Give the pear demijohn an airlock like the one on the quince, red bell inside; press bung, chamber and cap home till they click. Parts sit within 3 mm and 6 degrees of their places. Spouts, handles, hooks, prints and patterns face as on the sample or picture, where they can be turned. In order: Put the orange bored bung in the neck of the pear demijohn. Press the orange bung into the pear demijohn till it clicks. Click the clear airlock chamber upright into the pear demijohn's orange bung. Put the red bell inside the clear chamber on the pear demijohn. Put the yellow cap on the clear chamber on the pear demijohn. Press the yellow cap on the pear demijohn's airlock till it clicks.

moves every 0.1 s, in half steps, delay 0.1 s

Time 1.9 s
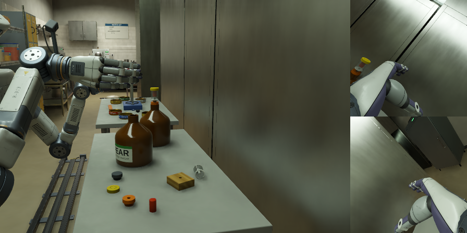C513 R470509451581512557558499419096t515488623i521606624m504606625r487607622l472604602e407562386 L455526569588500452455536418096t515512623i521394624m504394625r487393622l472396602e366608591

hold
Rm500498500
Ri498500500m500481499r500489501l500498501
Ri496500500m500456485r500458494l502476507
Ri495500500m502445462r502437467l506446496
Rm502458456r503449447l507439468
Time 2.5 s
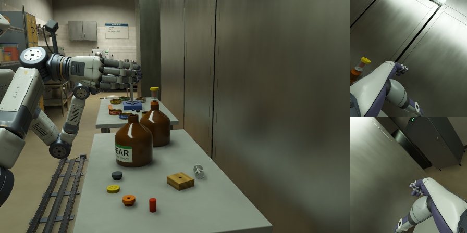C513 R470509451581512557558499419086t515488623i518605624m504573618r487578620l473590608e407562386 L455526569588500452455536418096t515512623i521394624m504394625r487393622l472396602e366608591

Ri498500500m502482469r502476456l505461455
Rr501496479l501489465
Rm500499494l500501483
Rt500501500i500499500m500500495r500501495
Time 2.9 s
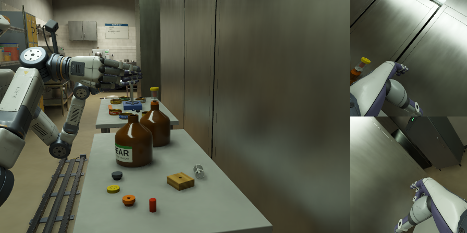C513 R470509451581512557558499419072t515488623i516605624m506544579r490539570l478539564e407562386 L455526569588500452455536418096t515512623i521394624m504394625r487393622l472396602e366608591

R503494503496498498500t500511501i500489501l501500497 L500498500
R505486509490494494500t500514501i500488501
R508478516480486490500t500513501i500489501 L500492500
R511472526470480483500t500513501i500487501m500500499r500500499l500500499 L500488500
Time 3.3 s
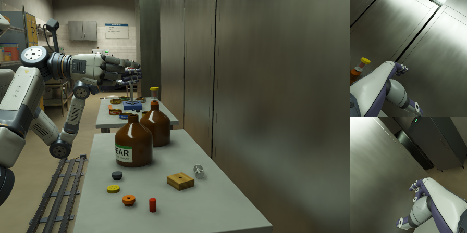C513 R470508453580513559560494420054t515499624i516594625m506544574r490540566l479539560e408561386 L455525569588500452455536418096t515512623i521394624m504394625r487393622l472396602e366608591

R513472538462472478500t500504500i500495500m501500500r500499500 L503482503500498500500
R511478546457468474500t500515500i500485500m500500498r500500499l500500499 L505482509500496500500
R507492552453466472500t500498500i500502500m500500501r500500501l500500501e473482476 L508480512
R501506555450466473500e473482476 L509482515500496500500
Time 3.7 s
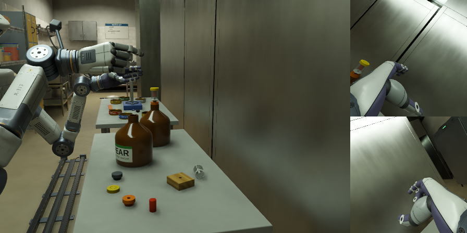C513 R472503461569519569571464439036t515512625i516581626m506544573r490540566l479539559e405559384 L456522570588500453456536418096t515512623i521394624m504394625r487393622l472396602e370606591

R494524556450466473500m500500501e469486474 L510484517
R490538556451466471500e470488479 L510488517500496500500
R488554556451466471500l500500499 L512488518
R485564552451464471500r500500499 L511490520500496500500
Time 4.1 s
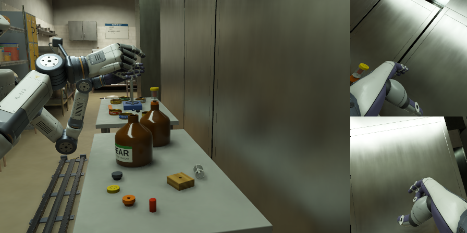C513 R471509473557533575571435474045t515505625i516588626m506544574r490540567l478539560e400556379 L458519573589500455458536417096t515512623i521394624m504394625r487393622l472396602e373604592

R482578549450464473500 L511492520
R479588545450466473500 L511492520500496500500
R477598540452466474500 L511492520
R477604534452466474500 L513492521500496500500
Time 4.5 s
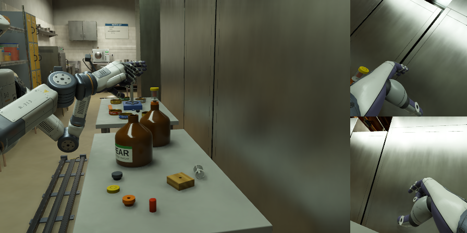C513 R467526483547549573558420516046t515505625i516588626m506544574r490540566l478539559e394552375 L461517577590500457460536416096t515512623i521394624m504394625r487393622l472396602e374602594

R480598527456468475500 L512494518
R484582517465474481500 L509496515500498500500
R487568510472480484500 L506496511500498500500
R488562508474482485500 L506496511
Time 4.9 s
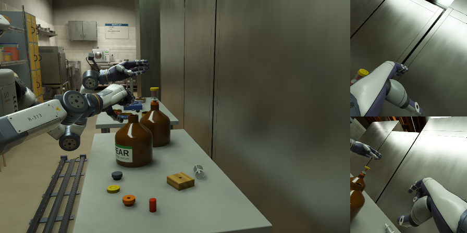C513 R463544487541562567539422548046t515505625i516588626m506544574r490540566l478539559e392546373 L463516581591500459461536415096t515512623i521394624m504394625r487393622l472396602e376600595

R490558504476484486500 L506496511500498500500
R492552503477486488500 L507498509
R492552503479486489500 L505498509500498500500
R492550503480486490500 L505498509
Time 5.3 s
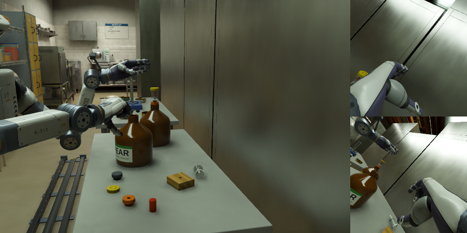C513 R461556488541568561526428564046t515505625i516588626m506544574r490540566l478539559e393542373 L464515583592500460462536415096t515512623i521394624m504394625r487393622l472396602e376599596

R492560499475484488500 L505498509500498500500
R492582493465476481500 L509496515500498500500
R493602486456468475500 L512496518500496500500e503490510
R495608476453466472500 L513496521
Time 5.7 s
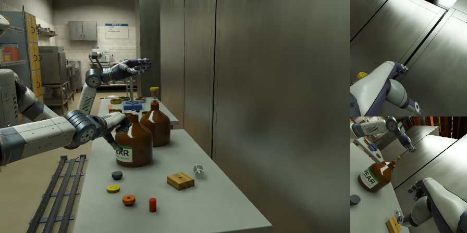C513 R459570487541575552509440580046t515505625i516588626m506544574r490540566l478539559e394546374 L465514585592500461464536414096t515512623i521394624m504394625r487393622l472396602e377599596

R500606468451466471500 L513496521500496500500
R504598458450466473500e510510506 L511496520
R511586453450466473500e512506507 L511496520500496500500
R514568450456470475500e508504506 L512496518
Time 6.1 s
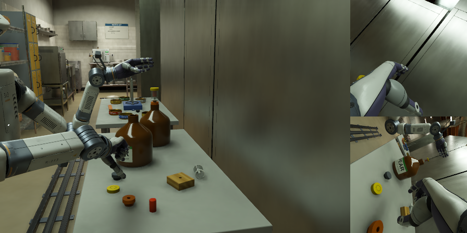C513 R460592479545582535479471594046t515505625i516588626m506544574r490540566l478539559e396550375 L468514589593500463466536413096t515512623i521394624m504394625r487393622l472396602e377597598

R515552454463476480500e508502506 L510496517
R513534464472482484500 L506498511500498500500
R509518478482488491500 L503500508
R505508489
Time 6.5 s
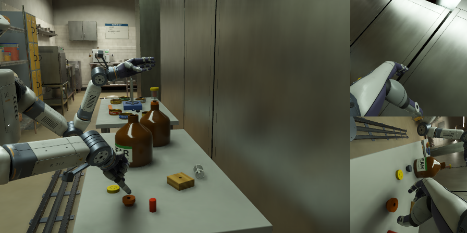C513 R463601470552582524462498592046t515505625i516588626m506544574r490540566l478539559e397550376 L470513592594500465467536413096t515512623i521394624m504394625r487393622l472396602e378596599

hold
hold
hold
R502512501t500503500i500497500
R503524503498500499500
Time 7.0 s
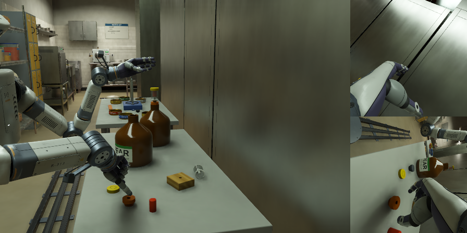C513 R463602469552582523461500592046t515505625i516588626m506544574r490540566l478539559e397550376 L470513593594500465467536413096t515512623i521394624m504394625r487393622l472396602e378596599

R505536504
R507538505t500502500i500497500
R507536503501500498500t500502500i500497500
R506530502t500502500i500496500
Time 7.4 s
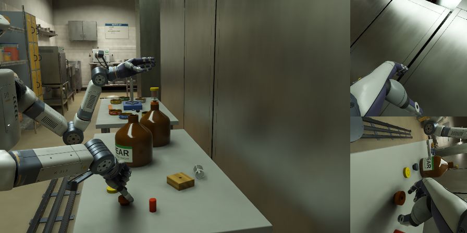C513 R464609470552582522461500592041t515508625i516584626m506544574r490540566l478539559e399553378 L470513593594500465467536413096t515512623i521394624m504394625r487393622l472396602e378596599

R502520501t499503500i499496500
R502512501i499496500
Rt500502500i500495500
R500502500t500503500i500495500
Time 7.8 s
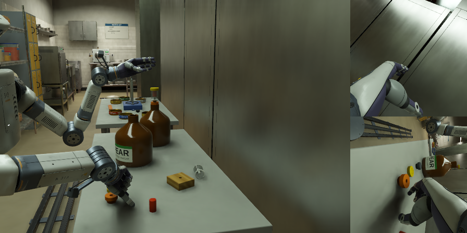C513 R465613470553582522461500592036t515511625i515579626m506544574r490540566l478539559e399555378 L470513593594500465467536413096t515512623i521394624m504394625r487393622l472396602e378596599

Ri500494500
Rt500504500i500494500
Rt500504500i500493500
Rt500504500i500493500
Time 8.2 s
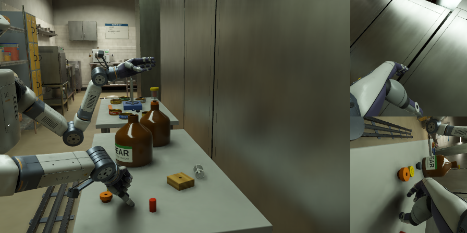C513 R465613470553582522461500592029t515514625i515572626m506544574r490540566l478539559e399555378 L470513593594500465467536413096t515512623i521394624m504394625r487393622l472396602e378596599

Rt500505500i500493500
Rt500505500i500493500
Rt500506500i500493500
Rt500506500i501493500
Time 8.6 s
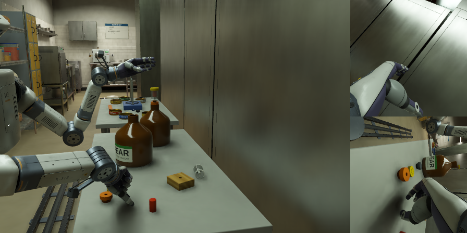C513 R465613470553582522461500592019t515520625i515564626m506544574r490540566l478539559e399555378 L470513593594500465467536413096t515512623i521394624m504394625r487393622l472396602e378596599

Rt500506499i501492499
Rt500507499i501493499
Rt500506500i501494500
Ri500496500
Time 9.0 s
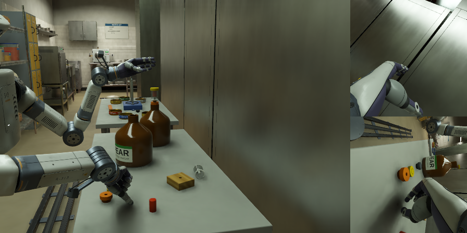C513 R465613470553582522461500592007t515527624i516555625m506544574r490540566l478539559e399555378 L470513593594500465467536413096t515512623i521394624m504394625r487393622l472396602e378596599

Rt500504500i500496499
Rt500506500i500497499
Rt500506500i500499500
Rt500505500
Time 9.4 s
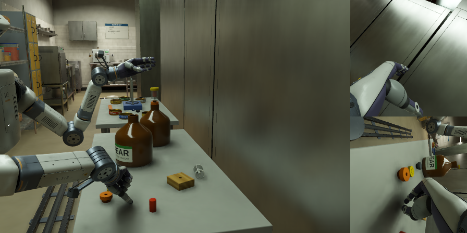C513 R465613470553582522461500592000t515533625i517551625m506544574r490540566l478539559e399555378 L470513593594500465467536413096t515512623i521394624m504394625r487393622l472396602e378596599

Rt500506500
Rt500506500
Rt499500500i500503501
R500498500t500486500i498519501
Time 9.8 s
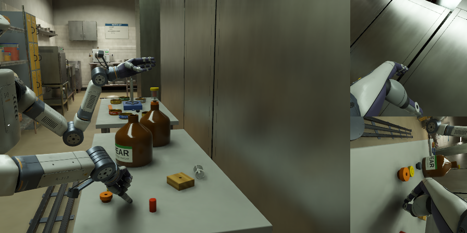C513 R465613470553582522461500592000t515539625i517551626m506544574r490540566l478539559e399555378 L470513593594500465467536413096t515512623i521394624m504394625r487393622l472396602e378596599

R500494500t500476500i498529500
R500486500t500470500i499532499
R500480500t500478499
R500476500i500511499
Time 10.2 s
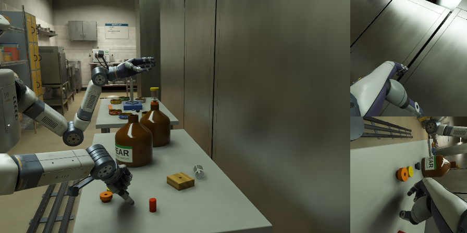C513 R465611470553582522461500592035t515513625i515582626m506544574r490540566l478539559e399554378 L470513593594500465467536413096t515512623i521394624m504394625r487393622l472396602e378596599

R500474500
R500470500i500501500
R498466499500496500500
R490466503499494502500
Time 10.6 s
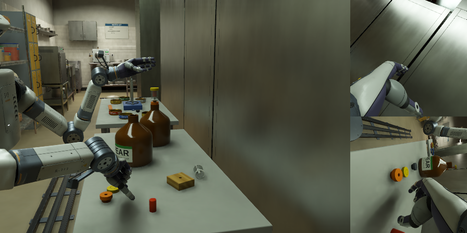C513 R465605470553582522460500592046t515505624i515588625m506544574r490540566l478539559e399553378 L470513593594500465467536413096t515512623i521394624m504394625r487393622l472396602e378596599

R479468504499492502500
R469476507499492502500
R460486507500492500500
R458496509500490500500
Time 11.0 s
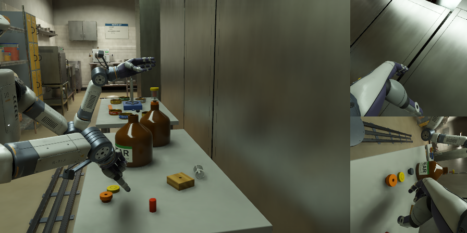C513 R460600471551582525455501590046t515505624i515588626m506544574r490540566l478539559e398551377 L470513593594500465467536413096t515512623i521394624m504394625r487393622l472396602e378596599

R458504509501490503500
R458508509501490503500
R458510509499492502500
R460510507499492502500
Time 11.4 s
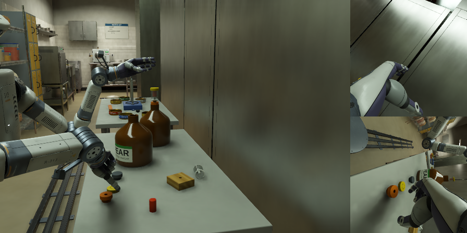C513 R451600473548583528450500586046t515505624i515588626m506544574r490540566l478539559e395550375 L470513593594500465467536413096t515512623i521394624m504394625r487393622l472396602e378596599

R465512507499492502500
R474510506500494500500
R483508504500496500500
R490504503
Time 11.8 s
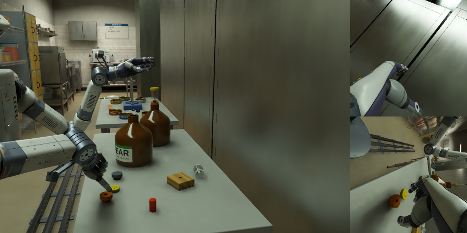C513 R445602475547583530446500584046t515505624i515588626m506544574r490540566l478539559e394549374 L470513593594500465467536413096t515512623i521394624m504394625r487393622l472396602e378596599

hold
hold
hold
R502510501t500506500i500496500
R504522502
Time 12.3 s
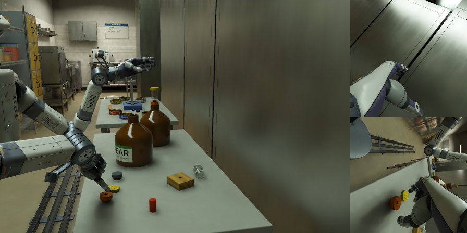C513 R444603475546583530445500584046t515505624i515588626m506544574r490540566l478539559e394549374 L470513593594500465467536413096t515512623i521394624m504394625r487393622l472396602e378596599

R505532504i500496500e510506506
R507536505t500505500i500496500
R506532502i500496500
R504528502t500504500i500495500
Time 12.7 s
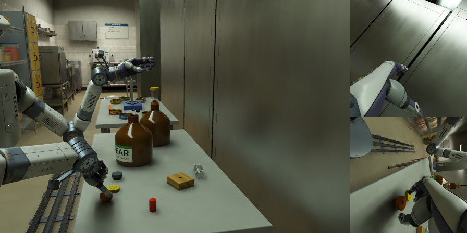C513 R445609476546583530445500584036t515512624i515583626m506544574r490540566l478539559e395551375 L470513593594500465467536413096t515512623i521394624m504394625r487393622l472396602e378596599

R502518501t500504500i500495500
R501512503i500495500
Rt500504500i500495500
Rt500504500i500495500
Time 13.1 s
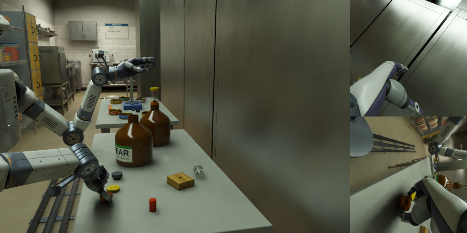C513 R445613476546583530445500584029t515516624i515577626m506544574r490540566l478539559e396552376 L470513593594500465467536413096t515512623i521394624m504394625r487393622l472396602e378596599

Ri500494500
Rt500504500i500494500
Ri500494500
Rt500501500i500497499
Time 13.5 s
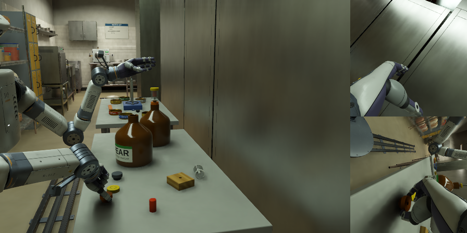C513 R445613476546583530445500584023t515519624i515571626m506544574r490540566l478539559e396553376 L470513593594500465467536413096t515512623i521394624m504394625r487393622l472396602e378596599

Rt501506499i501493498m500500499r500500499l501500499
Rt501511498i501489497m500500497r500500497l501500497
Rt501514497i501488497
Ri501488497m500500497r500500497
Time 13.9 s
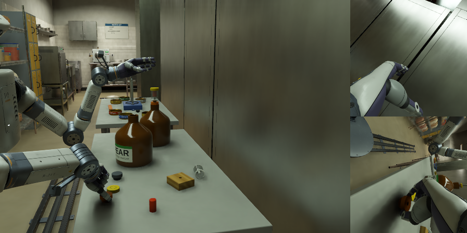C513 R445613476546583530445500584022t515520624i515569625m506544572r490540564l479539557e396553376 L470513593594500465467536413096t515512623i521394624m504394625r487393622l472396602e378596599

R500498500i502487497m500500497r500500497l501501498
R500490500m500500497l501501498
R499478502m500500497r500500497l500500498
R495456513i501487497m500500497r500500497l500500498
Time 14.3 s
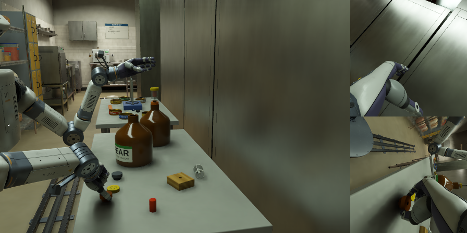C513 R445612476546583530445500584021t515520624i516570625m506544569r490540561l479540555e396552376 L470513593594500465467536413096t515512623i521394624m504394625r487393622l472396602e378596599

R488434530
R479422552m500500497r500501498l500501498
R472422568
R472426579
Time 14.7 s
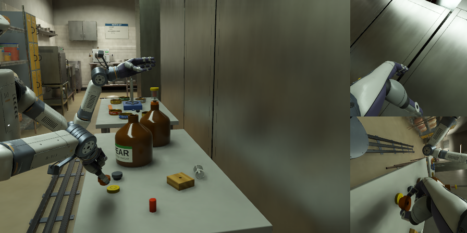C513 R442598483547583530445500584021t515520624i515569625m506544565r490540558l479540553e398551377 L470513593594500465467536413096t515512623i521394624m504394625r487393622l472396602e378596599

R473430586m500501498r500501499l500501499
R476434590e576504562
R479436593e581496570
R485438595t500513498r499501499e583494582
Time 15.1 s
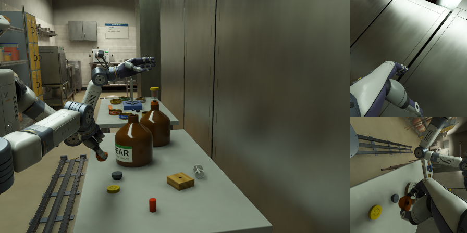C513 R437584501547583530445500584022t515520624i515569625m506545563r490541557l478542551e411553387 L470513593594500465467536413096t515512623i521394624m504394625r487393622l472396602e378596599

R491440596
R501442598
R507442598
R515444599
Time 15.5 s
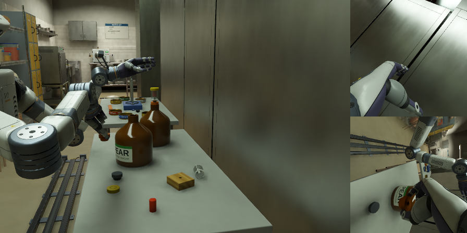C513 R436572520546583530445500584022t515520624i515569625m506545563r490542556l478542551e428551405 L470513593594500465467536413096t515512623i521394624m504394625r487393622l472396602e378596599

R523448598
R533452598
R539454594
R546458593
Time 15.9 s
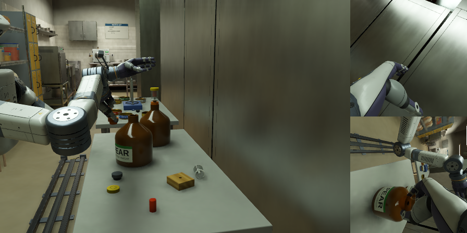C513 R441562540546584530445500584022t515520624i515569625m506545563r490542556l478542551e438546427 L470513593594500465467536413096t515512623i521394624m504394625r487393622l472396602e378596599

R552462590
R553472582
R550482573e503478571
R540496551
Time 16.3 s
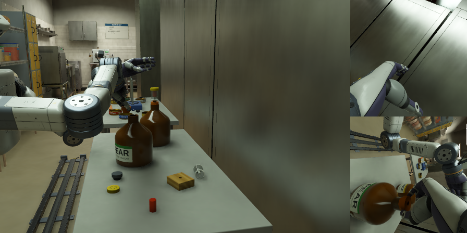C513 R451555558546584530445500584022t515520624i515569625m506545563r490542556l478542551e442541447 L470513593594500465467536413096t515512623i521394624m504394625r487393622l472396602e378596599

R526506532
R512508513
hold
hold
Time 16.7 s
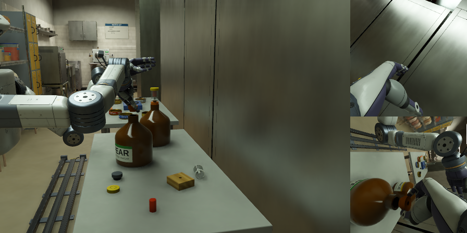C513 R456555564546583530445500584022t515520624i515569625m506545563r490542556l478542551e442539454 L470513593594500465467536413096t515512623i521394624m504394625r487393622l472396602e378596599

R501500498501500498500
hold
hold
R500504500
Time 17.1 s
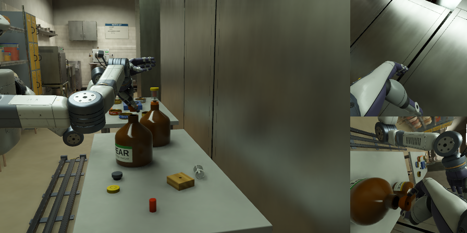C513 R456555564547583530445500584022t515520624i515569625m506545563r490542556l478542551e442540454 L470513593594500465467536413096t515512623i521394624m504394625r487393622l472396602e378596599

R500508500499500502500
R500512500
R500512500
R500512500
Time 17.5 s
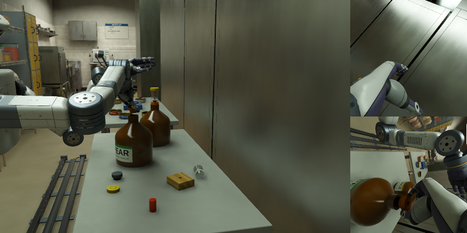C513 R456557564546583530445500584022t515520624i515569625m506545563r490542556l478542551e442540454 L470513593594500465467536413096t515512623i521394624m504394625r487393622l472396602e378596599

R500512500
R500514500
R500512500
R500512500
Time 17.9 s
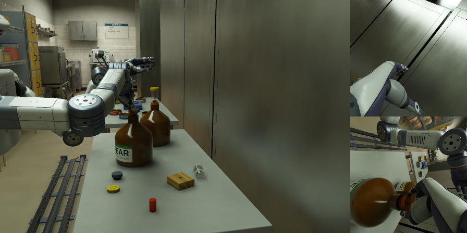C513 R456560564546583530445500584022t515520624i515569625m506545563r490542556l478542551e441542454 L470513593594500465467536413096t515512623i521394624m504394625r487393622l472396602e378596599

R500512500
R500512500
R500512500
R500512500
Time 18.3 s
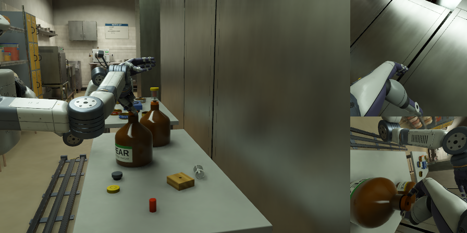C513 R456562564546583530445500584022t515520624i515569625m506545563r490542556l478542551e441543453 L470513593594500465467536413096t515512623i521394624m504394625r487393622l472396602e378596599

R500512500
R500514500497500501500
R502514501
R502500501500500500500
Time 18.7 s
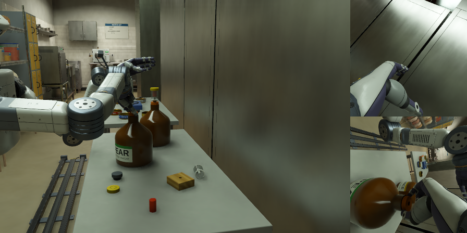C513 R456563564546583530445500584022t513521624i514569625m506545563r490542556l478542551e441544453 L470513593594500465467536413096t515512623i521394624m504394625r487393622l472396602e378596599

R502500501500500500500t504513498i502488498r500501499
hold
hold
hold
